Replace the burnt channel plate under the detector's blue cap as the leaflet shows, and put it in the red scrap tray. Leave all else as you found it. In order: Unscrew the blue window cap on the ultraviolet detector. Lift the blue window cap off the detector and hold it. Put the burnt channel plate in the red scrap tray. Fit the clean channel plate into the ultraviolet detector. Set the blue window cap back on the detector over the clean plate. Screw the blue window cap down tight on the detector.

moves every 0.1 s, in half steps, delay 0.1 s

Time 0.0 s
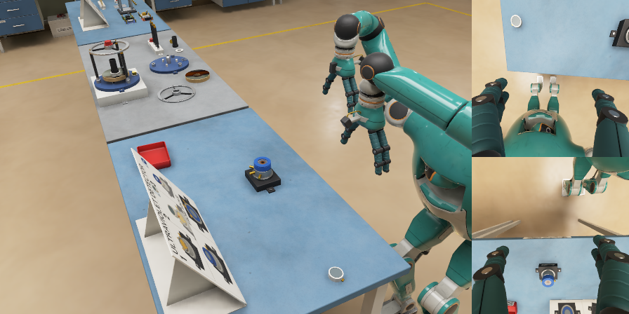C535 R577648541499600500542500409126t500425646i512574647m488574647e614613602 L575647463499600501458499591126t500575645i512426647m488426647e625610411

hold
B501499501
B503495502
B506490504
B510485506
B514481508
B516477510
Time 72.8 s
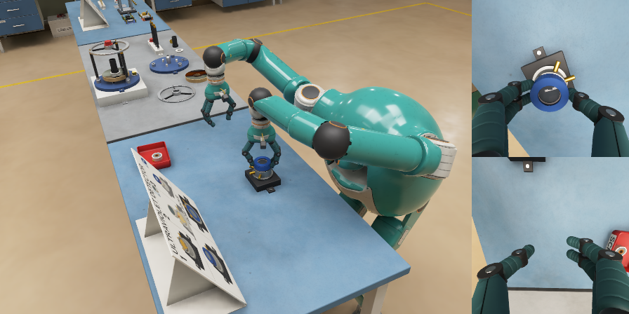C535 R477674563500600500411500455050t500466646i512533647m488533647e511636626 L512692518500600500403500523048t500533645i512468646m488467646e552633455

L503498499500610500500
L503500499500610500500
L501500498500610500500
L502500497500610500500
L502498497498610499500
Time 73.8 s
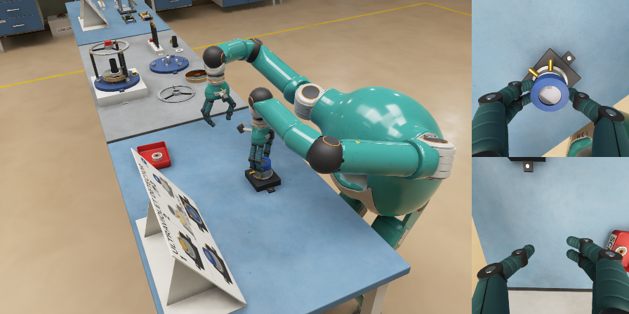C535 R477674563500600500411500455050t500466646i512533647m488533647e511636626 L513692519500600500556500583048t500533645i512468646m488468646e550642454

L501498496500610500500
L499500494500610500500
L499500494500610500500
L499500494500610500500
L498500496500610500500
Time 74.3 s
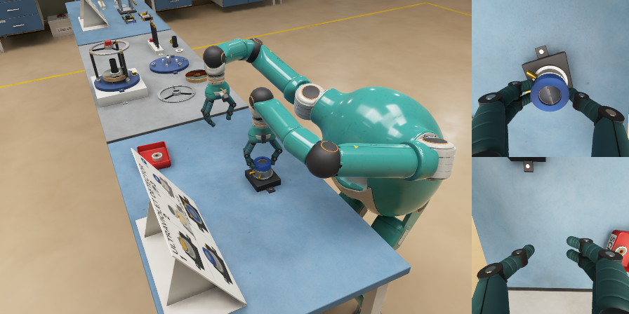C535 R477674563500600500411500455050t500466646i512533647m488533647e511636626 L513692519500600500600500496048t500533645i512468646m488468646e549645454

L498498496498610499500
L498498496498602499500
L498500496500564500500
L498500496500524500500
L497498498
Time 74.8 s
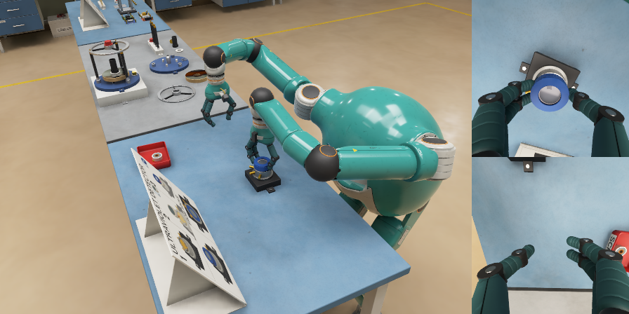C535 R477674563500600500411500455050t500466646i512533647m488533647e511636626 L513692518500600500567501426048t500533645i512468646m488467646e549648454

hold
Lt500476493i500519496m500519496
Lt500491498i500506499m500507499
Lt500501500i500499500m500499500
L497500498500494500500t500502500i500498500m500498500
L497500498500486500500t500503500i500497500m500497500
L499500497500450500500t500503500i500496500m500496500
L500500500500412500500t500505500i500495500m500496500
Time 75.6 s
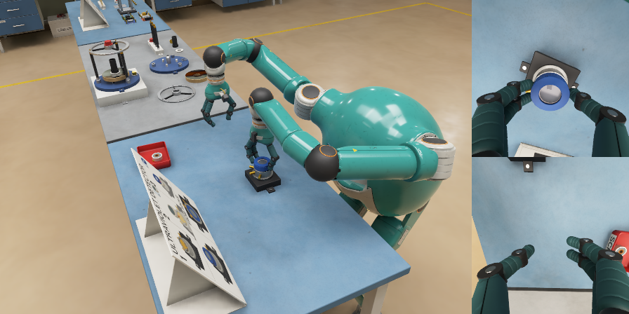C535 R477674563500600500411500455050t500466646i512533647m488533647e511636626 L513692518500600500573500432055t500537645i512465646m488465646e549648454

L500500500497392501500t500504500e506484499
L500500500497390501500t500502500m500498500
L500498500500390500500
L500500500502388501500
L500500500500388500500
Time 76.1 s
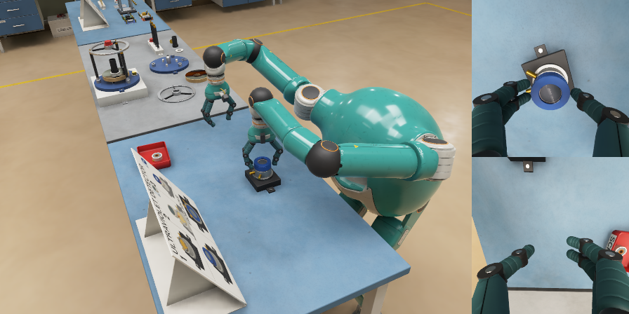C535 R477674563500600500411500455050t500466646i512533647m488533647e511637625 L513692518500600500599500513062t500540645i512461646m488461646e549645454

L500500500500390500500
L500500500499390502500
L500500500499390502500
L500500500500388500500e505476503
L500500500500388500500
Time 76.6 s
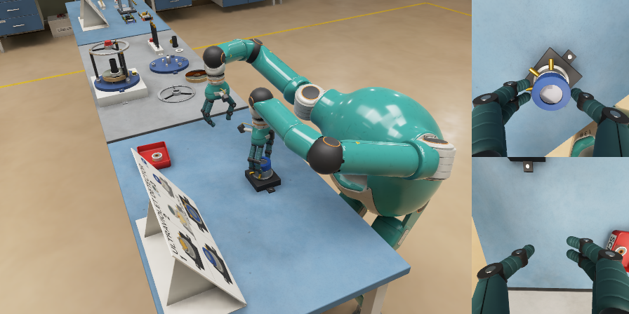C535 R477674563500600500411500455050t500466646i512533647m488533647e511637625 L513692518500600500531500595062t500540645i512461646m488461646e550640454

L500500500499390502500
L500500500499390502500
L500500500500388500500
L500498500500388500500
L500500500500390500500
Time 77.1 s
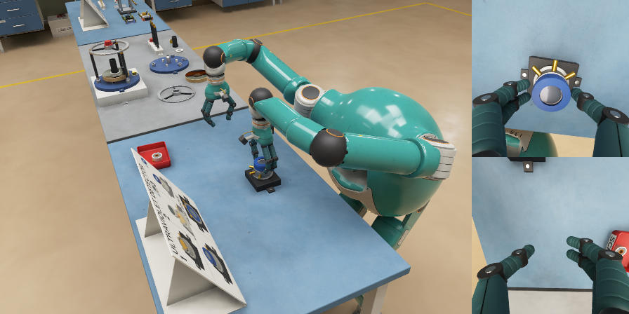C535 R477674563500600500411500455050t500466646i512533647m488533647e511637625 L513692518500600500435500576062t500540645i512461646m488461646e552635454

L500500500499390502500
L500500500499390502500
L500500500500388500500
L500500500500388500500
L500500500500390500500
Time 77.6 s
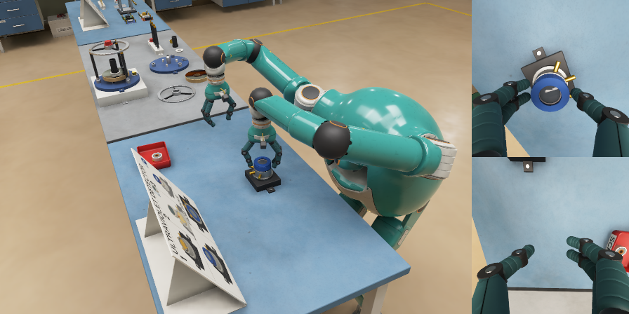C535 R477674563500600500411500455050t500466646i512533647m488533647e511637625 L513692518500600500401500483062t500540645i512461646m488461646e553630456

L500500500499390502500
L500500500500396500500
L500498500500434500500
L500500500500476500500
L500500500
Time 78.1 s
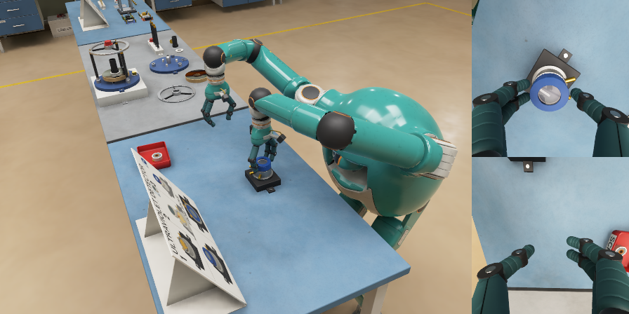C535 R477674563500600500411500455050t500466646i512533647m488533647e511637625 L513692518500600500442500418062t500540645i512461646m488461646e555626457

hold
Lt500496500i500504500m500504500
Lt500495500i500505500m500505500
L500500500500502500500t500495500i500505500m500505500
Lt500495500i500505500m500505500
L500500500500502500500t500495500i500505500m500505500
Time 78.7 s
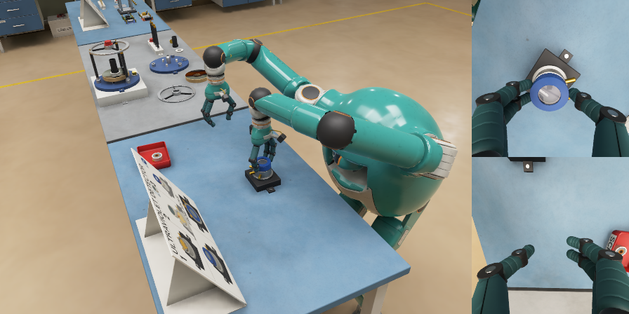C535 R477674563500600500411500455050t500466646i512533647m488533647e511637625 L513692518500600500443500418053t500536645i512465647m488465646e555626457

L500500500500504500500t500500501i500501500m500501500
Lt500489498i500508499m500508499
L500500500500504500500t500477493i500517496m500517496
L500500500500512500500t500468488i500525493m500525493
L500500500500548500500
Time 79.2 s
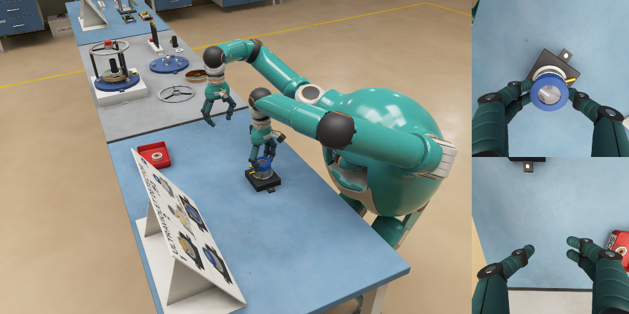C535 R477674563500600500411500455050t500466646i512533647m488533647e511637625 L513692518500600500440500420048t500533645i512467646m488467646e555626457

L500500500500588500500t500469489i500526493m500526493
L500500500500608500500e493518493
L502500501500612500500
L503500499500612500500
L501500498501612498500
